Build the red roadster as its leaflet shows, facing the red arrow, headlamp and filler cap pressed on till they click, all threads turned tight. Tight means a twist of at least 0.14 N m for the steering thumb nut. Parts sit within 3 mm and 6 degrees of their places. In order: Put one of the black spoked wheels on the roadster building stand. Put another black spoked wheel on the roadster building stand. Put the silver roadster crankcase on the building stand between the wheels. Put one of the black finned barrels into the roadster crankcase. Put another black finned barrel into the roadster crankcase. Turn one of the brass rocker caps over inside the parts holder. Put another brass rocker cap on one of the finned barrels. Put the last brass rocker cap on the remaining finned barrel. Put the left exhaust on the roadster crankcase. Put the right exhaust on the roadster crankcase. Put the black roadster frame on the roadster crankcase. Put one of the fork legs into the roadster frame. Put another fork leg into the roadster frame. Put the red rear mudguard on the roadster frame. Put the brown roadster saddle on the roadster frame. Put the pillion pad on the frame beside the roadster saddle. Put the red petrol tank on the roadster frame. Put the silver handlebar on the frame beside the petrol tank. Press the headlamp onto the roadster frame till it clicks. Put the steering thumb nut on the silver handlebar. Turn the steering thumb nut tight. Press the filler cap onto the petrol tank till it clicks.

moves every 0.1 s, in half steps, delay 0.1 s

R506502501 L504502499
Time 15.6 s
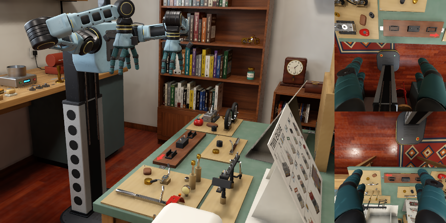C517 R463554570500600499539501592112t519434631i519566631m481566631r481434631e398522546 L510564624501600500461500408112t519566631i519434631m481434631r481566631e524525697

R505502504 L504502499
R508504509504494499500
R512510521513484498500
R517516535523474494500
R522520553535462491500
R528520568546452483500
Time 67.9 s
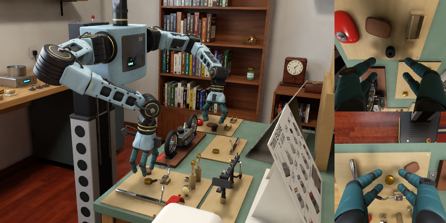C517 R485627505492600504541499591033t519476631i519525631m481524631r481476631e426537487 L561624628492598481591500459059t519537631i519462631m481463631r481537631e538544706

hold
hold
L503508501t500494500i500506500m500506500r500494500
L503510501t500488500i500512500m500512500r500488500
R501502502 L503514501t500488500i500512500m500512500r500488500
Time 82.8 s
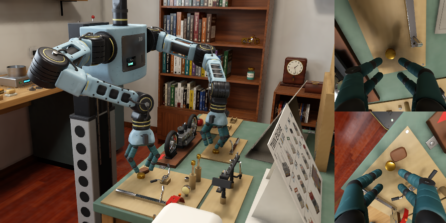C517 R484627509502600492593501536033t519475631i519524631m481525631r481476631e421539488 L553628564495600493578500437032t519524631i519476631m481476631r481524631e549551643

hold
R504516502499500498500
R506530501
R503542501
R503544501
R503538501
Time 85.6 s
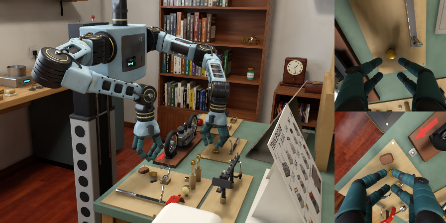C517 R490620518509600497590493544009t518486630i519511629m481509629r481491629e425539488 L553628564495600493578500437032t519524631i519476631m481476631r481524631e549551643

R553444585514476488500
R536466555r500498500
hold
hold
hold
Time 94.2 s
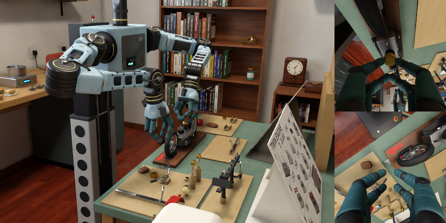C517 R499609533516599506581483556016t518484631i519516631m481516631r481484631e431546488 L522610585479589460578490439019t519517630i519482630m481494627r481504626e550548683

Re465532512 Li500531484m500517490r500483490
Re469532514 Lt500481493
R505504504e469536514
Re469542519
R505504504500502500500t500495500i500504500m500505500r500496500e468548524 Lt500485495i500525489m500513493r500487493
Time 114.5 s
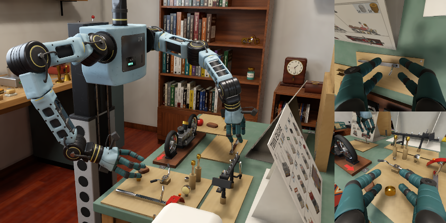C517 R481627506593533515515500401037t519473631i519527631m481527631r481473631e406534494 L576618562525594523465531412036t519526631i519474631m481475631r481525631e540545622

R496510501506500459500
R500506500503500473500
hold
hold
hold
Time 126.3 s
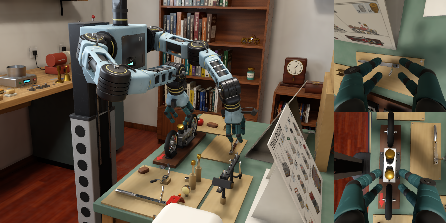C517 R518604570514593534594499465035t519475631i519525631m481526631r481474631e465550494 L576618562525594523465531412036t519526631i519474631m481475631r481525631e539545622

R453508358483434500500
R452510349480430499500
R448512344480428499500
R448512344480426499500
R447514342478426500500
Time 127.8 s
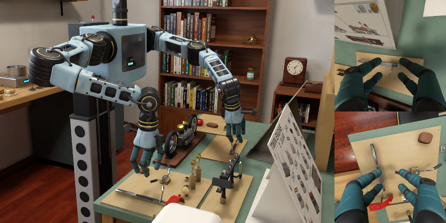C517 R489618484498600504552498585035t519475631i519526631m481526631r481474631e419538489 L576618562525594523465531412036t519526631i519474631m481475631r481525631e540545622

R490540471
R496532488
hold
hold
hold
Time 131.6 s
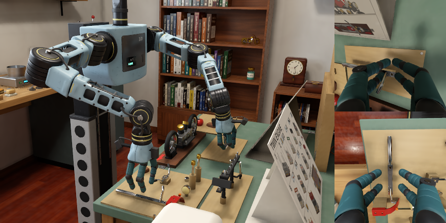C517 R486625477500600500541500591035t519475631i519526631m481526631r481474631e418539489 L565627563527594522464531412001t519511627i519493626m481481631r481518630e540549623

L363458512
L364458511503502501500
L367458511504502502500
L385466509504502502500
L406476509
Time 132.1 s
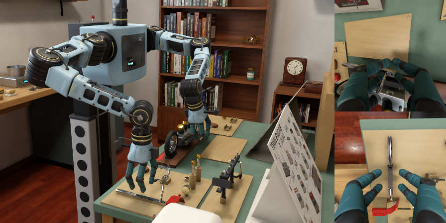C517 R486625477500600500541500591035t519475631i519526631m481526631r481474631e418539489 L539619565528594522463531413001t519511627i519493626m481481631r481518630e543542626

L439498506
L466518504
L485522503
L497516502
L501508502500502500500
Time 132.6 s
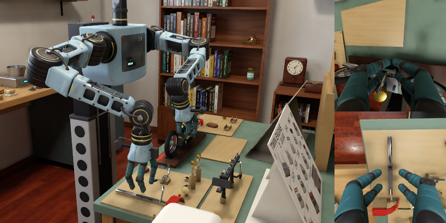C517 R486625477500600500541500591035t519475631i519526631m481526631r481474631e418539489 L528619565527594523462532413001t519511627i519493626m481481631r481518630e541542623

hold
hold
L502502503500500500500
hold
hold
hold
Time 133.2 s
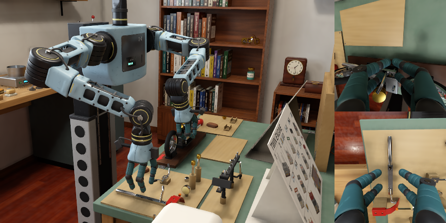C517 R486625477500600500541500591035t519475631i519526631m481526631r481474631e418539489 L528619565527594522462532413001t519511627i519493626m481481631r481518630e541542623

hold
L504504502500498500500
L505504504500496500500
hold
L505504504
L502508503498498501500
L502514503
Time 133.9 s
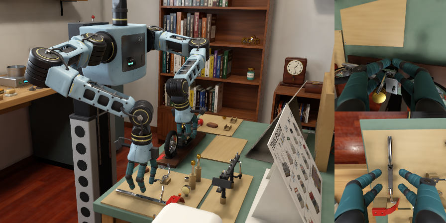C517 R486625477500600500541500591035t519475631i519526631m481526631r481474631e418539489 L528619565527594523463532413001t519511627i519493626m481481631r481518630e541542623

L502518503
L504520502
L504520502
L504520502
L502518503
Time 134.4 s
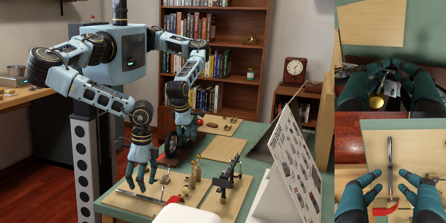C517 R486625477500600500541500591035t519475631i519526631m481526631r481474631e418539489 L528622565526594522464531412001t519511627i519493626m481481631r481518630e541544623

L502516503
hold
hold
hold
hold
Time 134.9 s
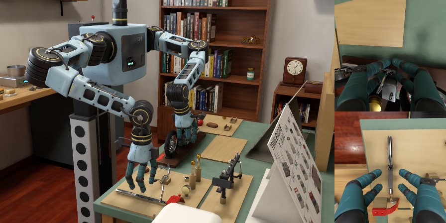C517 R486625477500600500541500591035t519475631i519526631m481526631r481474631e418539489 L528624565526594522464531412001t519511627i519493626m481481631r481518630e540545623

hold
hold
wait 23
Lt500501501i500498501m500513495r500488496
L501502502501502502500t500506502i500492503m500506497r500496498
Lt500511503i500485505m500498500r500504500
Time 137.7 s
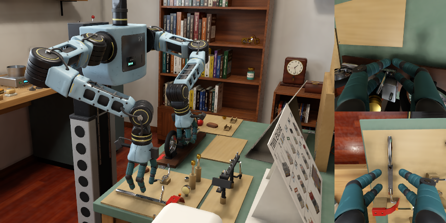C517 R486625477500600500541500591035t519475631i519526631m481526631r481474631e418539489 L528624565526594522464531412003t519512628i519493626m481481631r481518630e540545623

L502500503500500500500t500512503i500484505m500495501r500507501
L502484503i500488503m500495501r500507501
L504466502m500495501r500505501
L504450502m500496500r500502500
L504442502
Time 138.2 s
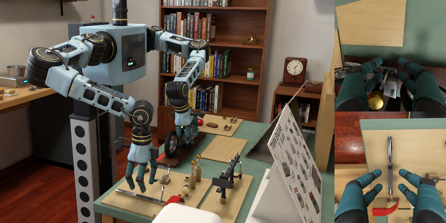C517 R486625477500600500541500591035t519475631i519526631m481526631r481474631e418539489 L528621565526594522464531412032t519524631i519476631m481476632r481525631e541544623

L505440507m500500499
L509442513501500502500m500501500
L519454538499502503500
L531464566497502507500m500501500e531468549
L544472596494504509500
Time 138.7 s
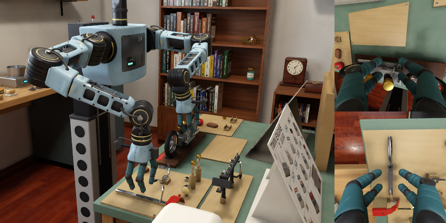C517 R486625477500600500541500591035t519475631i519526631m481526631r481474631e418539489 L529611567526594522463531412032t519524631i519476631m481475631r481525631e544538626

L553472616494504512500
L558474630492506513500
L560476636492506513500
L561484638492506513500
L561494638492506513500
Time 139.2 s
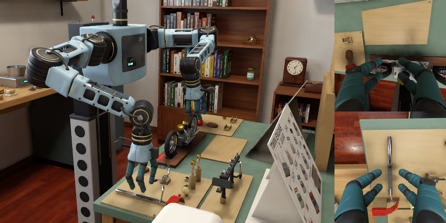C517 R486625477500600500541500591035t519475631i519526631m481526631r481474631e418539489 L539604590520597514457522412032t519524631i519476631m481475631r481525631e553531652

L561506638493506515500
L561518638493506515500
L560532636493506515500
L559544634493506515500
L558552630493506515500e447516610
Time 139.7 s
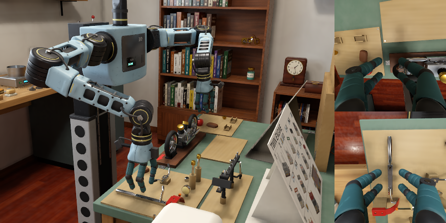C517 R486625477500600500541500591035t519475631i519526631m481526631r481474631e418539489 L550606617511599508452512413032t519524631i519476631m481475631r481525631e550532686

L556558627492506513500e443514597
L553560623492506513500
L552562617494506512500
L543562597494506509500
L533564572496504508500
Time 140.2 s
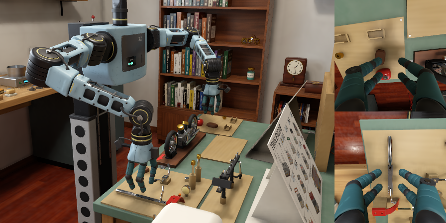C517 R486625477500600500541500591035t519475631i519526631m481526631r481474631e418539489 L560616641502600502448502415032t519524631i519476631m481475631r481525631e537536708

L520562542
L511558524
L507544510
hold
hold
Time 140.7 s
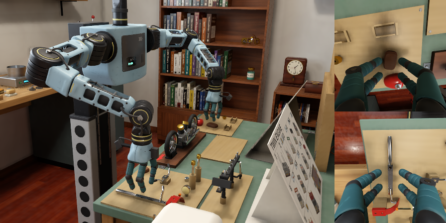C517 R486625477500600500541500591035t519475631i519526631m481526631r481474631e418539489 L563627648499600500447500415032t519524631i519476631m481475631r481525631e534538711

hold
hold
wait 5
R504510502t500505500i500495500m500495500r500505500
R504518502
R504526502500498500500t500505500i500495500m500495500r500505500 L504504499
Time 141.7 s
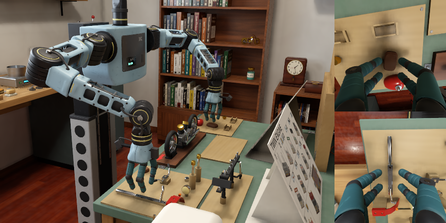C517 R486626477500600500541500591031t519477631i519524631m481524631r481476631e419539489 L563627648500600500447500415032t519524631i519476631m481475631r481525631e535539711

R504530502500496500500t500502500i500498500r500502500
R503538501t500502499i500497499m500497499r500503499
R503546501t500502500i500497500m500497500r500503500
R501546502i500498499m500498499r500503499
R502538503
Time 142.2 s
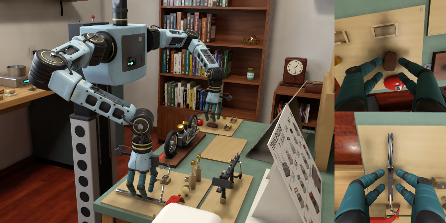C517 R486633477500600500540500592022t519481631i519519631m481519631r481481631e421541489 L563627648500600500447500415032t519524631i519476631m481475631r481525631e535539711

R502524503t500499500i500501500m500501500r500500501
Rt500501500i500498500m500498500r500502500
hold
Ri500498500m500498500
Rt500500501i500501501m500501501r500499500
Ri500501501m500501501
Rt500505500i500496500m500496500r500504500
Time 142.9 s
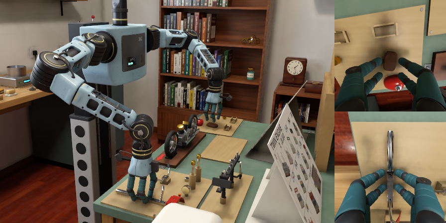C517 R486636477500600500540500592019t519482631i519517631m481517631r481483631e422542488 L563628648500600500447500415032t519524631i519476631m481475631r481525631e535539711

R503504501t500506500i500495500m500495500
Ri500495500m500495500
Rt500506500i500496500m500495500r500504500
Rt500503499i500496499m500496499r500503499
Rt500509496i500488495m500488495r500512495
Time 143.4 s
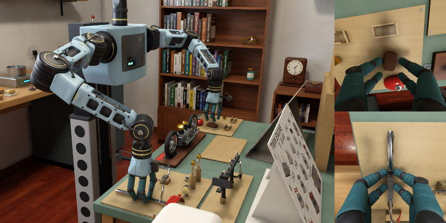C517 R486636477500600500540500592012t519487632i519514631m481514631r481486631e422542488 L563627648500600500447500415032t519524631i519476631m481475631r481525631e535539711

Rt500513493i500480490m500480490r500520490
Rt500515492i500478488m500478488r500522489
Rt500514493i500478489m500479489r500521490
Rt500513494
R501500502i500479490m500480490
R501484502
R503464505
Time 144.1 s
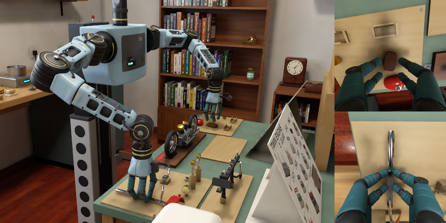C517 R486636477500600500540500592008t519489630i519513630m481512630r481488630e422542488 L563628648500600500447500415032t519524631i519476631m481475631r481525631e535539711

R510446515500504500500
R519438528500510500500
R536436553500522500500
R553436577500534500500
R564438597501544502500
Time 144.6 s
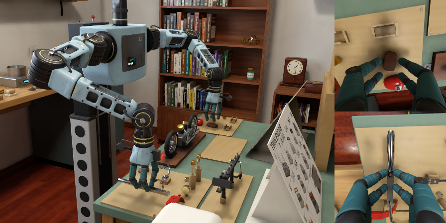C517 R488627480501600500544500590008t519489630i519513631m481512630r481488630e420540489 L563627648500600500447500415032t519524631i519476631m481475631r481525631e535539711

R574436607501548502500e544500489
R574438611501550502500
R576436613500550500500
R576438613500550500500
R576440613500550500500
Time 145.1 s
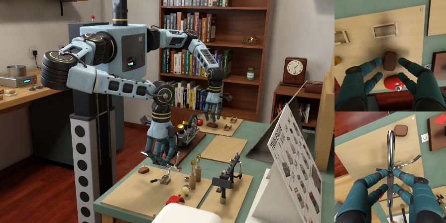C517 R501614500500600500570500572008t519489630i519513631m481512630r481488630e430541487 L563628648500600500447500415032t519524631i519476631m481475631r481525631e535539711

R576446613501550502500
R577456615501550502500e593504509
R577472615502552499500e596506516
R578488616502552499500e599506524
R577506615502552499500
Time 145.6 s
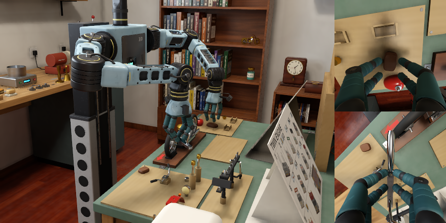C517 R516603522500600499590501544008t519489630i519513631m481512630r481488630e451542488 L563627648500600500447500415032t519524631i519476631m481475631r481525631e535539711

R577522615502550499500
R577540615502550499500
R577552615502550499500
R577560615502552499500
R575564616501550497500
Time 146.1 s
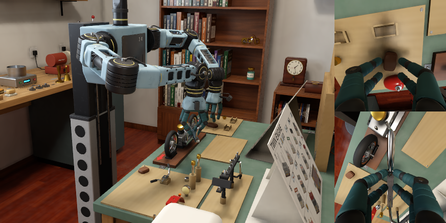C517 R530607544499600500599501511008t519489630i519513631m481512630r481488630e474547498 L563628648500600500447500415032t519524631i519476631m481475631r481525631e535539711

R577566615499550498500e574538583
R576568613499550498500e568536589
R573566610501550497500e558536591
R568566602501546497500e547534589
R556564581501536497500
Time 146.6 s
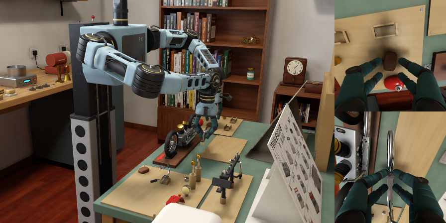C517 R545619567498600499597501477008t519489630i519513631m481512630r481488630e492555518 L563628648500600500447500415032t519524631i519476631m481475631r481525631e535539711

R541564557501526497500
R527562532
R516560516501508497500
R509546506
hold
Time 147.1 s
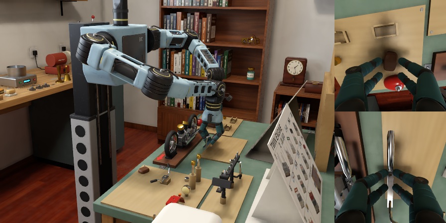C517 R552630578499600500591501460008t519489630i519513631m481512630r481488630e497560532 L563627648500600500447500415032t519524631i519476631m481475631r481525631e535539711

hold
hold
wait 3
Rt500512495i500478489m500479489
R504506499
hold
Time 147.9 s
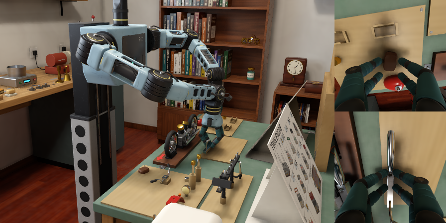C517 R552634578500600500591500459008t519489630i519513630m481512630r481488630e497562533 L563628648500600500447500415032t519524631i519476631m481475631r481525631e535539711

hold
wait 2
R504502502502498503500
R504504502505498507500
R504504502505498507500
R506506501503498508500
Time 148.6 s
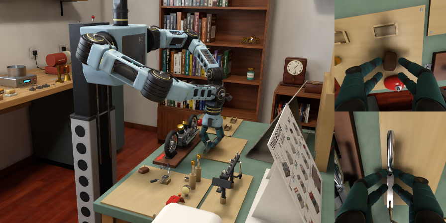C517 R552634578499600501592501460008t519488630i519513630m481512630r481488630e497562534 L563628648500600500447500415032t519524631i519476631m481475631r481525631e535539711

R506510501
R504514499
R503516501
R503514501
hold
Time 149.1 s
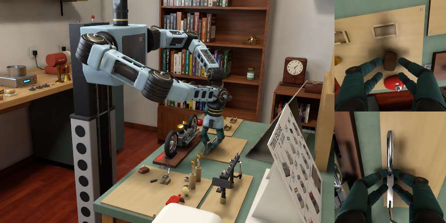C517 R552635578495600502592505461008t519488630i519513630m481512630r481488630e497563535 L563628648500600500447500415032t519524631i519476631m481475631r481525631e535539711

hold
hold
Rt500509496i500483492m500484492r500516492
R504504502500502500500t500503499i500494498m500494498r500506498
Rt500499500i500501500m500501500r500499500
R504500502500500500500t500497500i500503500m500503500r500497500
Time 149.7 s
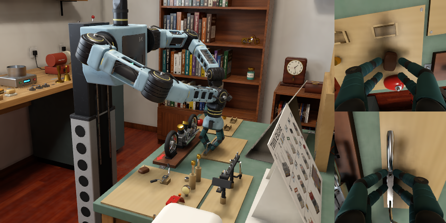C517 R552636578496600502592505460010t519487631i519513631m481513631r481487631e497563535 L563628648500600500447500415032t519524631i519476631m481475631r481525631e535539711

R504486499t500496500i500505500m500505500r500495500
R504468499t500489500i500511500m500511500r500489500
R503452498i500509500r500491500
R501444497500496500500t500494500i500506500m500507500r500494500
R495448493501482497500e492472452
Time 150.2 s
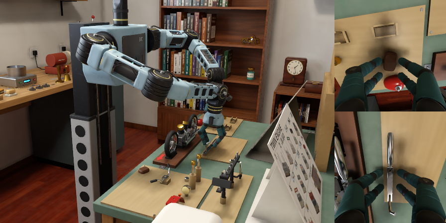C517 R552631578496600502592505460030t519477631i519523631m481523631r481477631e497561534 L563628648500600500447500415032t519524631i519476631m481475631r481525631e535539711

R492456488503464493500
R489468484504442488500
R485476479503428483500
R483482475502420482500
R481484472504416481500
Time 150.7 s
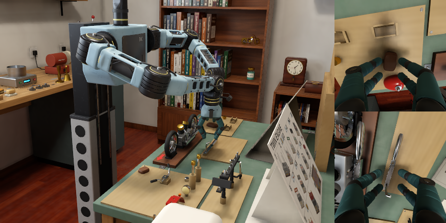C517 R550622575503600503600497491032t519476631i519524631m481524631r481476631e495557525 L563628648500600500447500415032t519524631i519476631m481475631r481525631e535539711

R481486472505416482500e455482424
R481486472508414483500
R480486470511414485500
R480486470514414488500
R481486469516416489500
